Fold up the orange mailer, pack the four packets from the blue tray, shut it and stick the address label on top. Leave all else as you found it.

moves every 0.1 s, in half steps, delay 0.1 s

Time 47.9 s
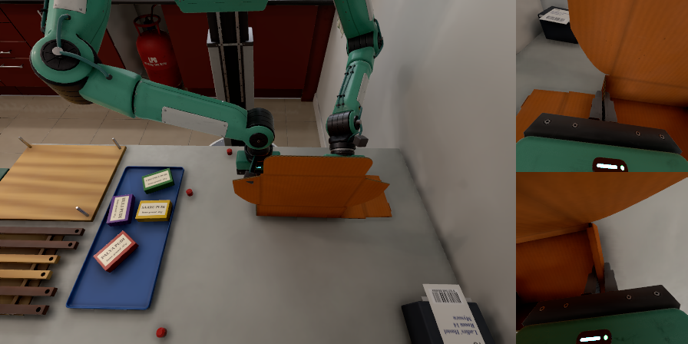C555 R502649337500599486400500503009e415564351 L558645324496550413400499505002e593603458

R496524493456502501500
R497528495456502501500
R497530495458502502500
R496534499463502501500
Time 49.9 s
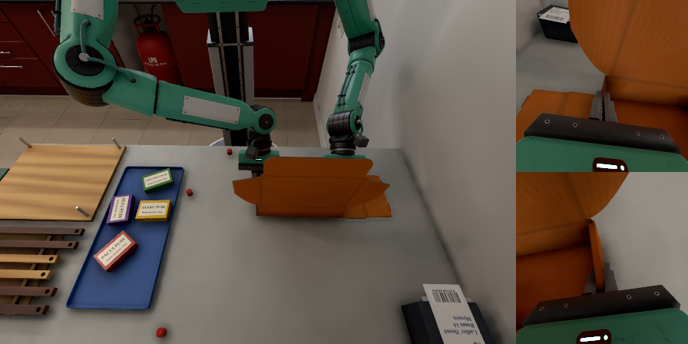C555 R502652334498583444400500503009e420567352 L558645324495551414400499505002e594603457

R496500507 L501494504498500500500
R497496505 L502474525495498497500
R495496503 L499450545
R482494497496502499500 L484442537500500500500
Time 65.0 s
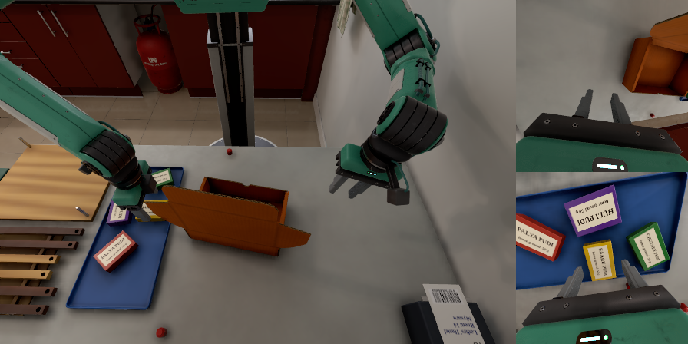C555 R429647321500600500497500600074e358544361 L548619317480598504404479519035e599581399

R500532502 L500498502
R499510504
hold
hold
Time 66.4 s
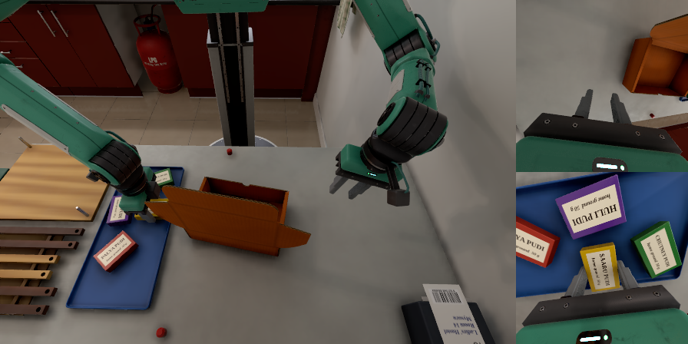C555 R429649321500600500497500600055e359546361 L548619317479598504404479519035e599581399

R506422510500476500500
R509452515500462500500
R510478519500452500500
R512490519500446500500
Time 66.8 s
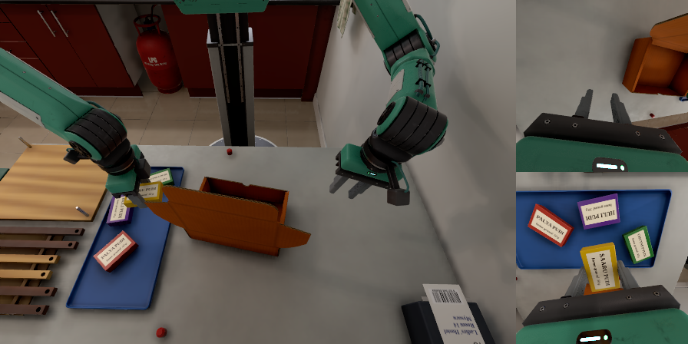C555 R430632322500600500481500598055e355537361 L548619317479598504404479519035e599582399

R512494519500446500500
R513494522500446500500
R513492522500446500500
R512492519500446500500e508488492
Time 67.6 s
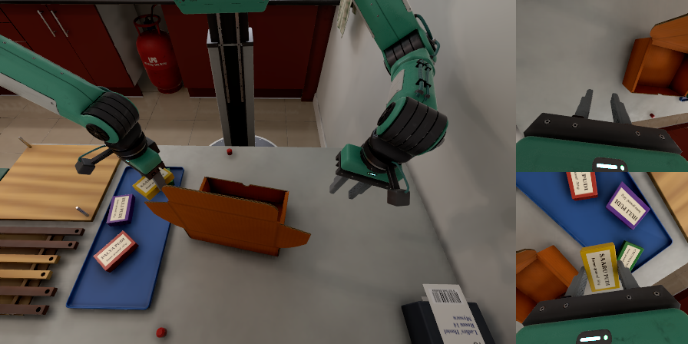C555 R435630330501600500415500553055e356533359 L548619317480598504404479519035e599582399

R542494505500460500500
R566496494500472500500
R589496484500482500500
R608496474
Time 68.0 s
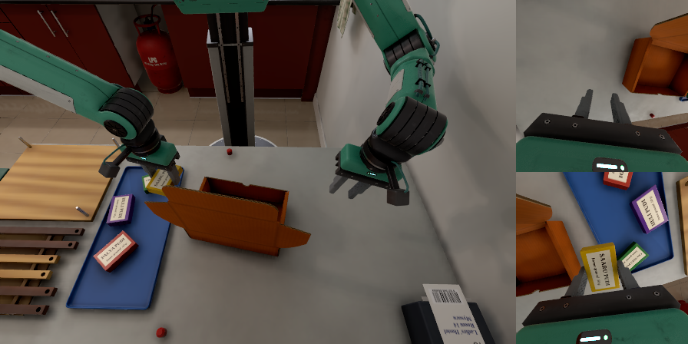C555 R444629331500600500403500525055e364533355 L548619317480598504404479519035e599582399

R620498467e613516455
R622498465498500500500e620514460
R622498465e621516469
R622498465
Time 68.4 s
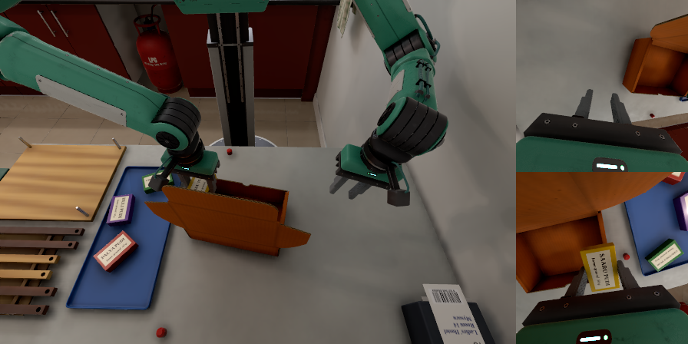C555 R469629324500600501402500522055e387536345 L548619317480598504404479519035e599581399

R621502465
R596524473
R571552481
R535586491
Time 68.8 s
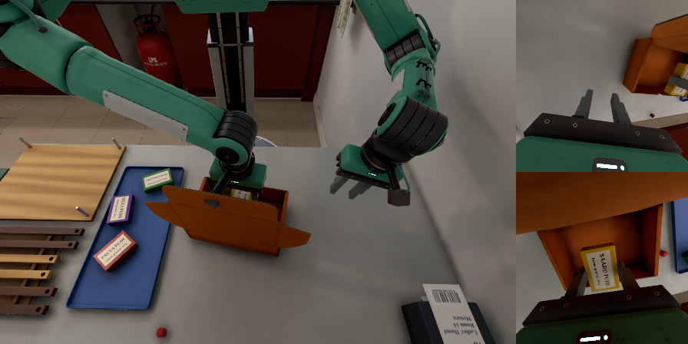C555 R494631317500600501402500522055e411541343 L549619317479598504404479519035e599581399

R507602498
R494588500
R493558502
R495528503
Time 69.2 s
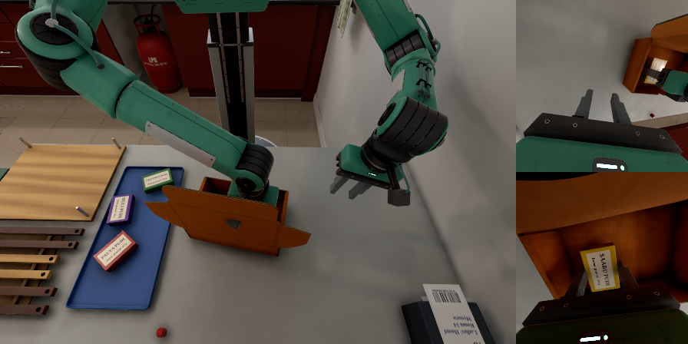C555 R499650315500600501402500522055e421553346 L548619317479598504404479519035e599581399

hold
R498498501
hold
hold
hold
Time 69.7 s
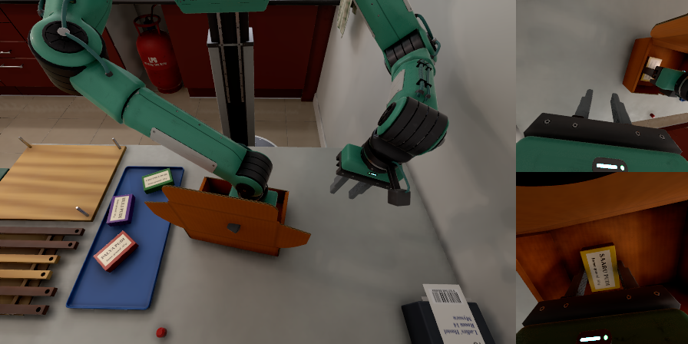C555 R499654315500600500402500522055e422555347 L549619317479598504404479519035e599581399

R496498501
hold
R495498503
hold
hold
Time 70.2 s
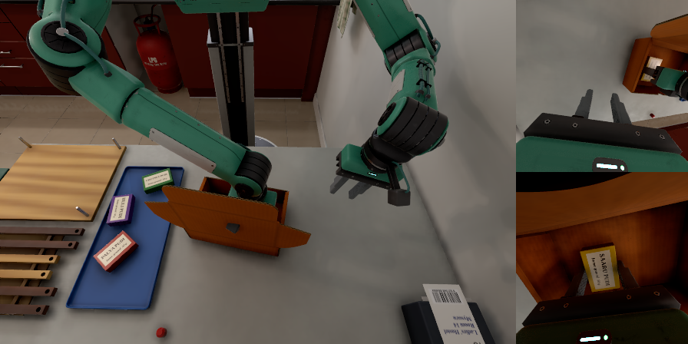C555 R499654316500600500402500522055e422555347 L549619317479598504404479519035e599581399

hold
R498498501500500500519
hold
hold
hold
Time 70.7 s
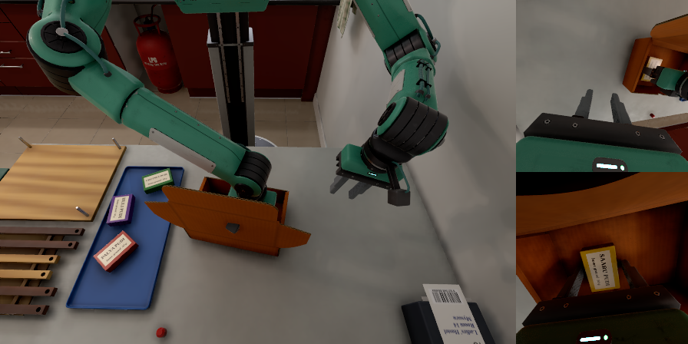C555 R498654315500600500402500522074e422555347 L549619317479598504404479519035e599581399

R500466502
R500412502
R486384505500502500500
R467392514500510500500
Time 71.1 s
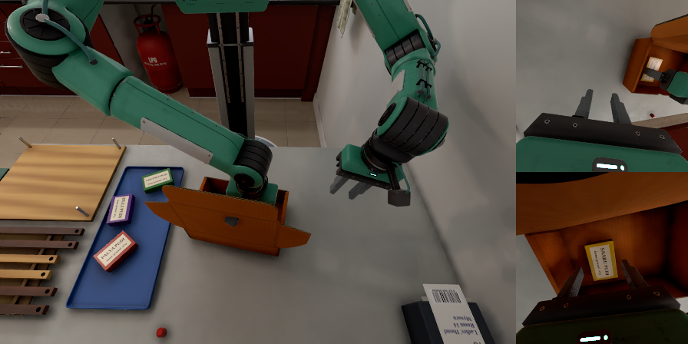C555 R499642315500600500402500522074e419550345 L549619317479598504404479519035e599581399

R440428526500522500500
R403474541500534500500
R377502551502544500500
R370510557502548500500e381490521
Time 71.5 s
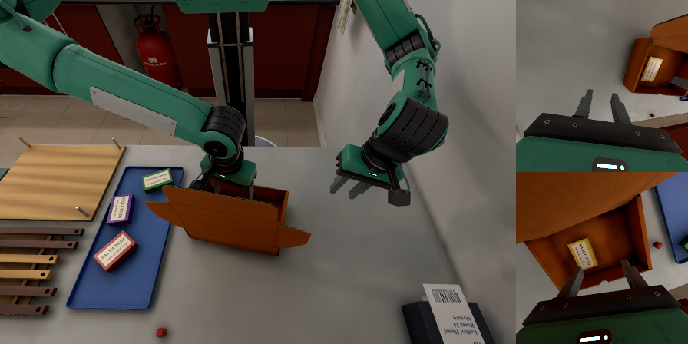C555 R483630322500600499408500540074e402540343 L549619317479598504404479519035e599581399

R374512557502548500500
R372512558502548500500
R374512557500548500500
R370512557500548500500 L500498502
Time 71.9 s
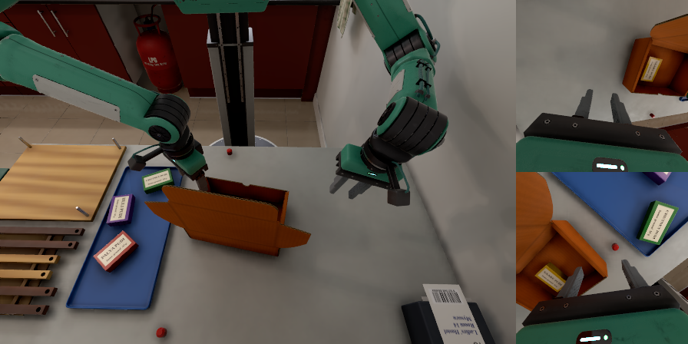C555 R456633333500600500428500570074e376538349 L548619317479598504404479519035e599582399

R372512556502548500500
R375510555501546502500
R402508545501536502500e420492562
R453504523500518500500e466492528
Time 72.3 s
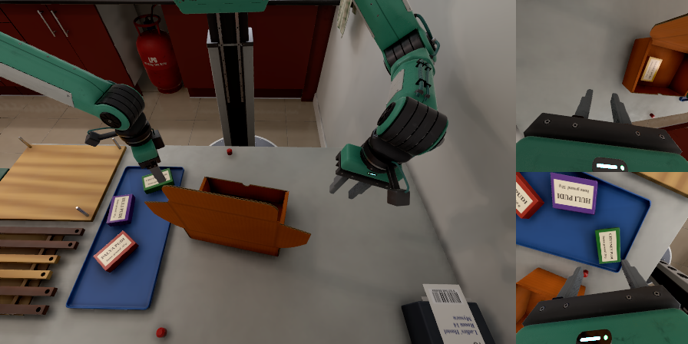C555 R428635345500600500457500590074e351538365 L548619317479598504404479519035e599582399

Re495498505
hold
hold
R498536501
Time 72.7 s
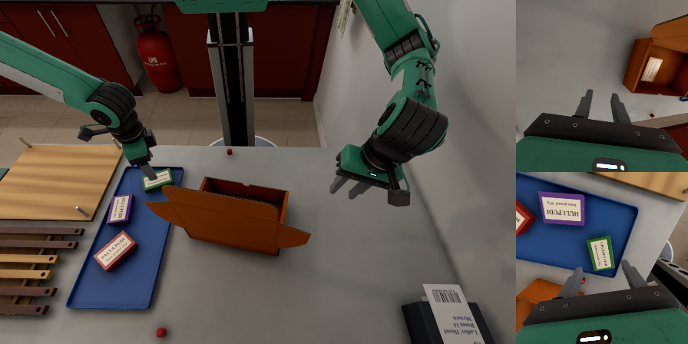C555 R426636346500600500461500592074e346537369 L549619317479598504404479519035e599581399

R494572500
R496576501
R498558501
R500530502
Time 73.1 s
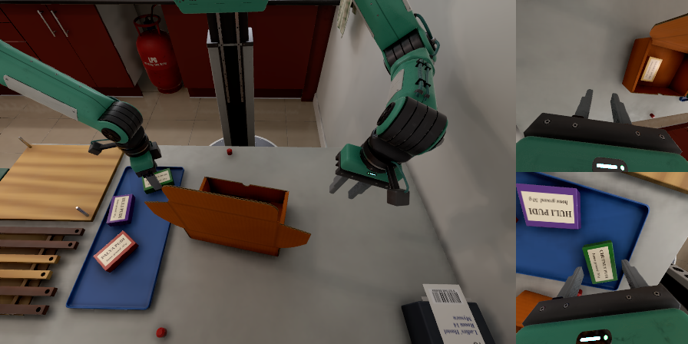C555 R425649346500600500461500592074e349543368 L548619317480598504404479519035e599581399

R501508502
hold
R500498502
hold
hold
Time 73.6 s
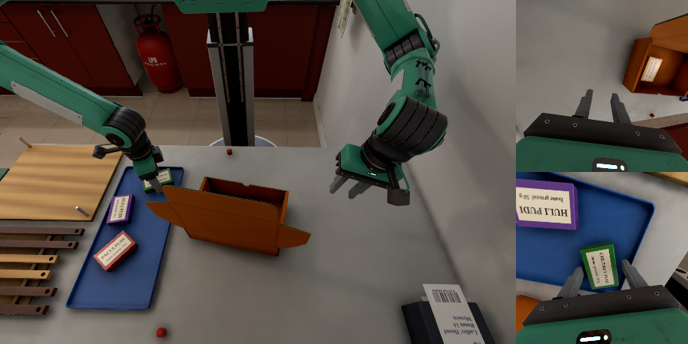C555 R425652346500600500461500592074e350546368 L548619317480598504404479519035e599581399

R502498500
hold
R502498500
hold
hold
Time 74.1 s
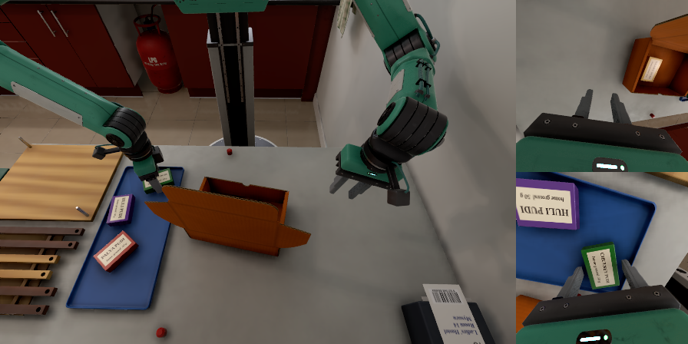C555 R425652346500600500461500592074e350546368 L548619317480598504404479519035e599581399

hold
R500500502500500500478
hold
hold
hold
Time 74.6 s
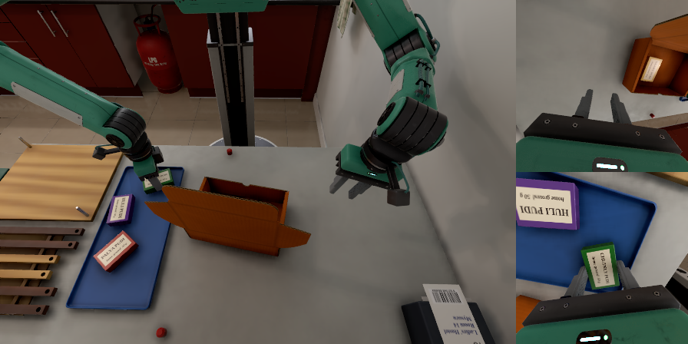C555 R425652346500600500461500592055e350546368 L548619317480598504404479519035e599581399

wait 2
R501468502e497480495
R502414500500498500500e484452500
R517390492500492500500e489442493
R539406483500480500500
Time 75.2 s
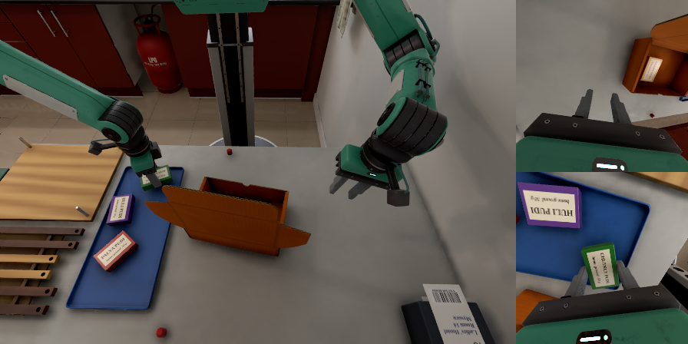C555 R425644345500600500460500592055e348541368 L548619317480598504404479519035e599582399

R570442468500464500500
R594472454500452500500
R611490446500444500500
R615494447500442500500
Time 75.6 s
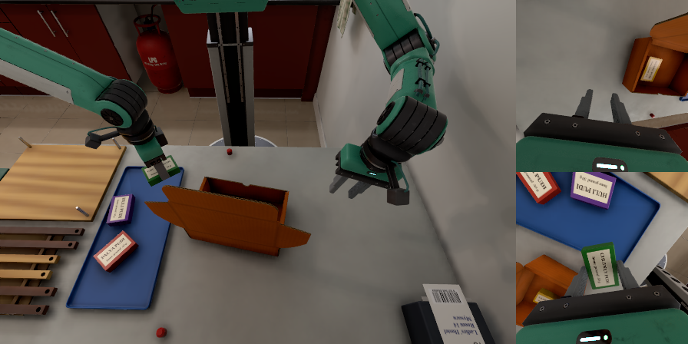C555 R439630339501600500439500579055e357535359 L548619317480598504404479519035e599581399

R615494447498442500500
R613492446498442500500e618502452
R606502451498446500500e613508463
R594518456499452498500e602516474
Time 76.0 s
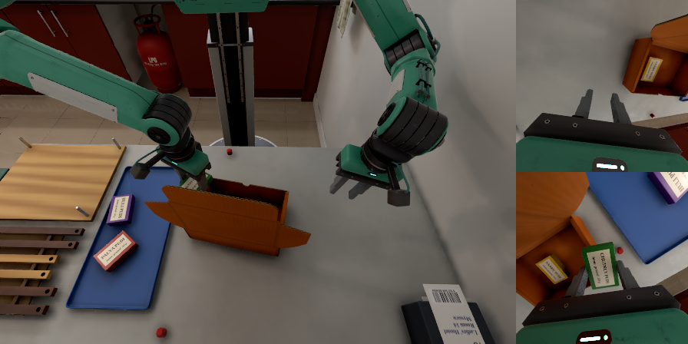C555 R464629327500600500411500546055e381536347 L548619317480598504404479519035e599581399

R566552469499466498500e579538489
R531592485498482500500
R504604499
R495580503
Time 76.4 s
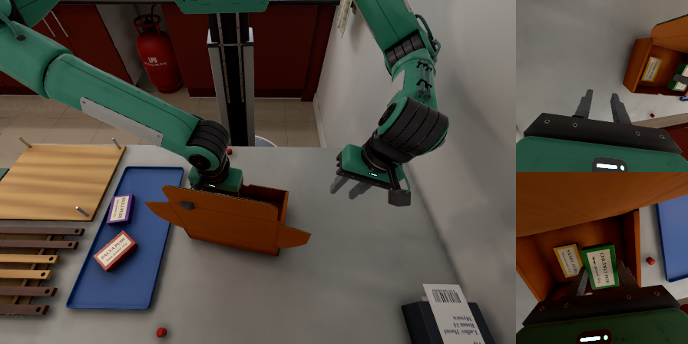C555 R479640320500600500402500521055e399543344 L549619317479598504404479519035e599581399

R495544503
R495518503
hold
hold
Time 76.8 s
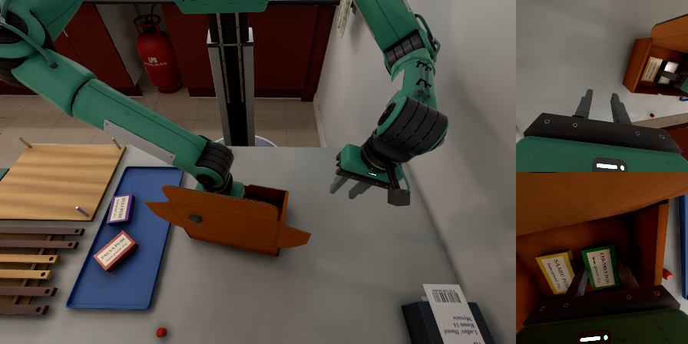C555 R479652320500600500402500521055e402550346 L549619317479598504404479519035e599581399

hold
hold
R498500501500500500519
hold
hold
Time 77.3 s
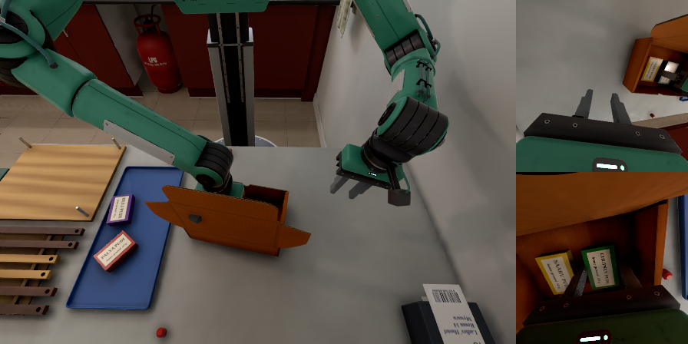C555 R479652320500600500402500521071e402550346 L549619317479598504404479519035e599582399

hold
R498488501
R498444501
R495402503
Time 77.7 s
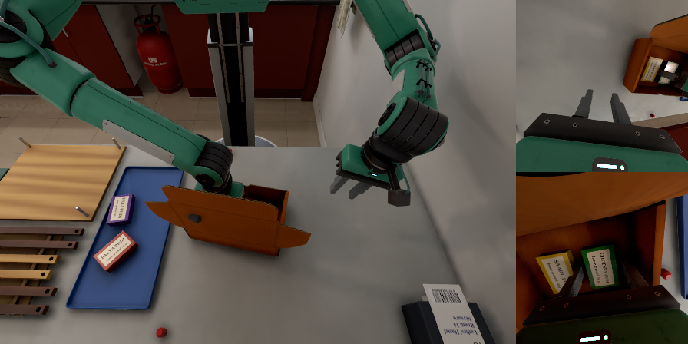C555 R479650320500600500402500521074e402550346 L549619317479598504404479519035e599582399

R483392508
R465408514
R430444523
R400478534
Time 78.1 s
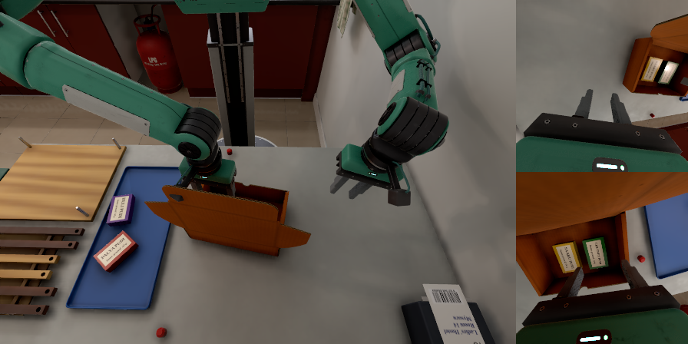C555 R474630321500600499402500521074e393538344 L549619317479598504404479519035e599582399

R384496541e399482532
R380500540e399480538
R383500528502504500500
R387500514502508500500
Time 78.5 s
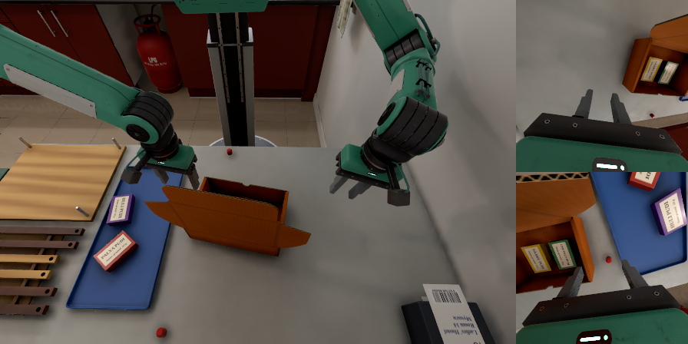C555 R449629329500600499402500521074e372532351 L548619317479598504404479519035e599581399

R394498487500514500500
R398500462500520500500
R406502439500524500500
R416504425500528500500
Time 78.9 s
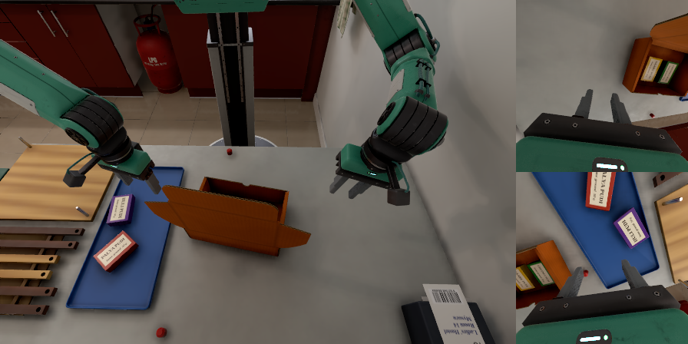C555 R426629324501600500406501533074e354530361 L548619317479598504404479519035e599581399

R434512411500530502500e505506497
R452520399500530502500e528512480
R474528392500528502500e555526462
R488530394500526500500
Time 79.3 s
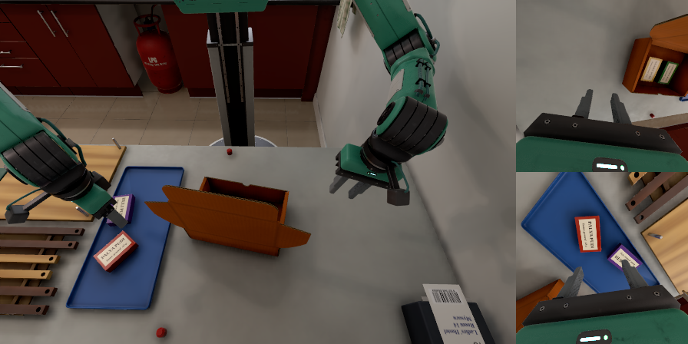C555 R413632304500600500415500553074e353531362 L548619317480598504404479519035e599581399

R497520433498516500500
hold
hold
R501496504
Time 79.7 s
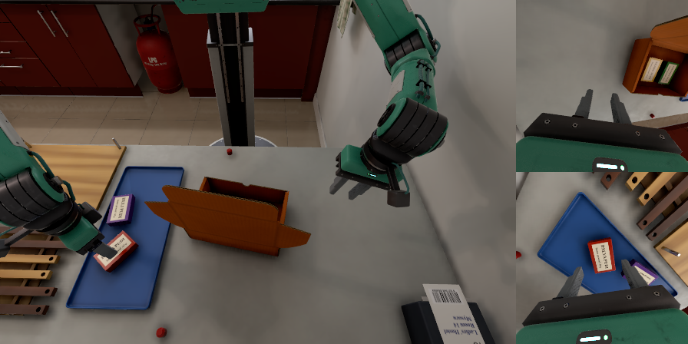C555 R412636292501600500421500561074e361536357 L548619317480598504404479519035e599581399

R501504502
R501538502
R499572504
R501574504
